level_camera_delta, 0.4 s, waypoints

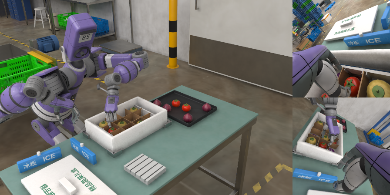R -374 673 1110, 0 100 1, 91 0 42, 32, tips 15 23 124, 21 70 126, 4 70 126, -13 70 122. L -213 805 1296, 2 100 -4, 4 4 100, 31, tips 16 -15 124, 15 -79 125, 6 -43 74, -10 -40 66. Base. Camera 905, -2 46 89, 100 4 0

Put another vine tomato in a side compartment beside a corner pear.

R500500501500500500501t500499500i500500500m500500500r500500500 L499520501500500500492t500495501i500505500m500500500r500500499 B500500500
